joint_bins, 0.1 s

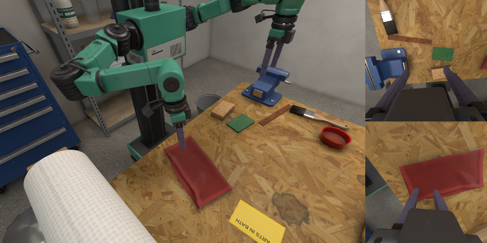R joints 65 69 -65 121 80 -91 -6, 452 -255 81, 10 3 -99, 82 -57 6, 34. L joints 114 26 -97 75 110 -99 49, 536 126 231, 0 0 -100, 0 -100 0, 80. Torso joints 653. Camera 743 -539 540, -52 52 -67, 72 69 -2

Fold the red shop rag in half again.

126 131 126 140 122 127 125 117 128 128 128 128 128 128 128 255 128
